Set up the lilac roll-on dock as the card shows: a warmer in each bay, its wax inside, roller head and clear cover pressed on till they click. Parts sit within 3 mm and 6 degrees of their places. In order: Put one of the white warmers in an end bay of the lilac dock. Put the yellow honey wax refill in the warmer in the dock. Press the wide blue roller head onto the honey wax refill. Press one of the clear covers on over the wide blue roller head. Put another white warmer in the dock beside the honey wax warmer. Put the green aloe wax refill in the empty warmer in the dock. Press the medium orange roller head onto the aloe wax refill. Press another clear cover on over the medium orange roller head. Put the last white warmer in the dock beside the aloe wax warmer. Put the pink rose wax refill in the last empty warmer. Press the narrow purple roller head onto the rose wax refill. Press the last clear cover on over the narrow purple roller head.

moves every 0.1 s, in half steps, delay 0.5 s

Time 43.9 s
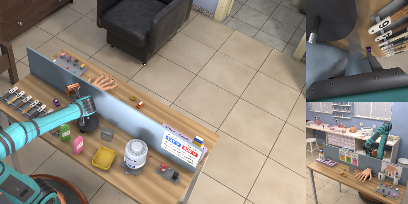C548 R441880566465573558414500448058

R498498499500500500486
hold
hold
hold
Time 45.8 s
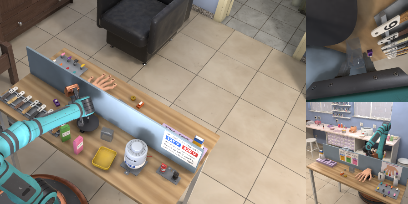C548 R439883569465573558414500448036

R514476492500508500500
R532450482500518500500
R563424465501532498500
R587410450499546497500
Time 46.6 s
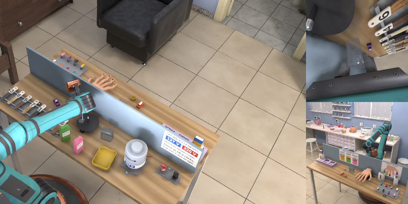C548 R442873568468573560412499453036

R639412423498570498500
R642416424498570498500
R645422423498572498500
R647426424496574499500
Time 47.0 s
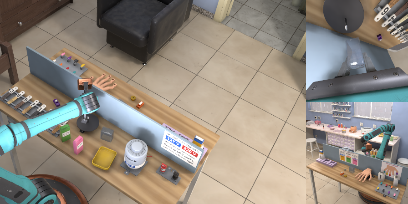C548 R460858558488574566402499482036

R654434426496576499500
R660440430497576499500
R666452437497578499500
R669460443497578499500
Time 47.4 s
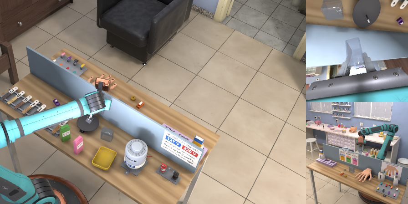C548 R482844545514575565402499522036

R671472452499578498500
R676480456499578499500
R674490461500576497500
R675498464499576497500
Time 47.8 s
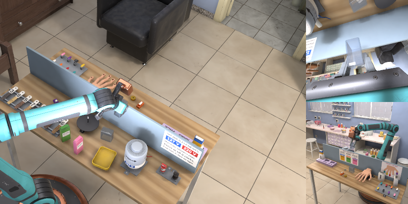C548 R508833534539576552420499560036

R672506468499576497500
R671514467499576497500
R668522470499574496500
R666528468499574494500
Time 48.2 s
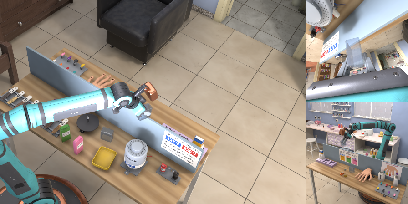C548 R536828525557577530454499589036

R658536470498572494500
R650540471497568494500
R628548476496558493500
R605550480496548493500
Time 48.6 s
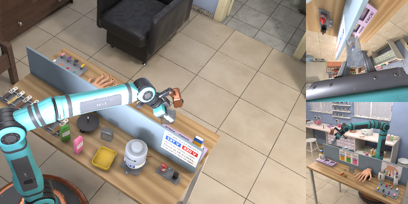C548 R565830520564577503496499600036

R570552485498532494500
R543548492498520496500
R518534495499510498500
hold
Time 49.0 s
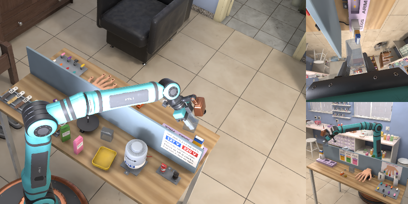C548 R591836515562575477535500593036

hold
hold
hold
hold
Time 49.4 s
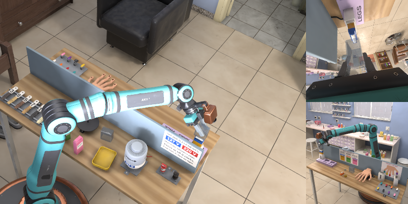C548 R603845512558573465552500585036

hold
R496496500
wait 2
R496508500
R496522500
R496540500
R497552502
R498554501
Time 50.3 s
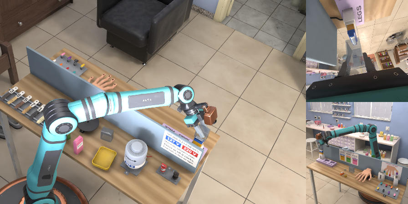C548 R604846512558573464553500585036

R497550499
R497536499
R496526498
R497516499
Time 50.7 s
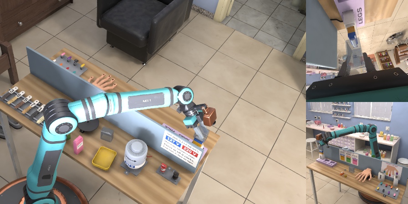C548 R603850512558573464553500585036

R497512499
R497510499
R497512499
R500514500
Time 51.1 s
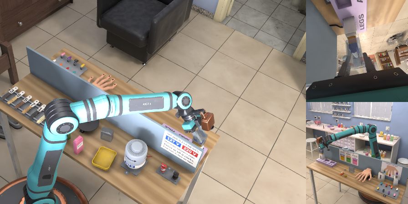C548 R603859513558573464553500585036

R502516499
R502518496
R504522495
R505524497
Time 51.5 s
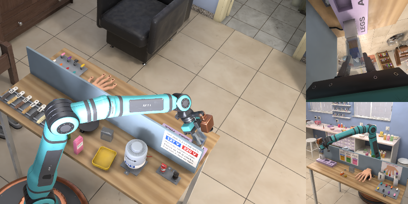C548 R603861512558573463553500585036

R505524497
hold
hold
R502514499
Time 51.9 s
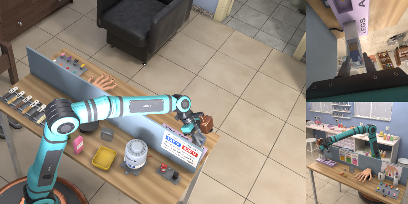C548 R603863512558573464553500585036

R500504500
R498494501
R498488501
R497486499
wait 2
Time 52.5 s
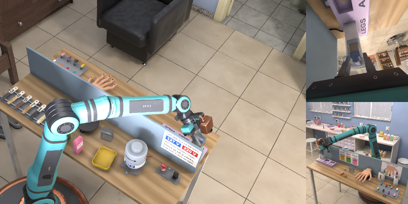C548 R603863512558573464553500585036

hold
hold
R497500499
R497506499502500499515
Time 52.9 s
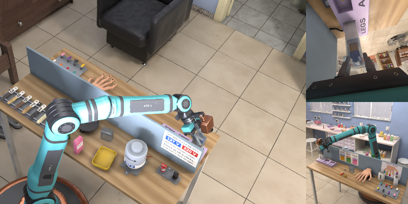C548 R604863513557573463554501584036

hold
hold
hold
hold
hold
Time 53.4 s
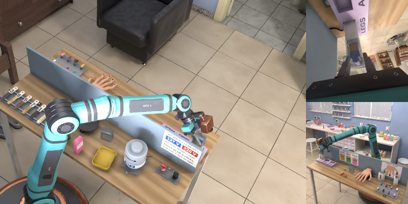C548 R603863512558573463553500585036

R490476504
R485454507
R479428511
R474420514
R463432524502496503500
R447450536504490507506
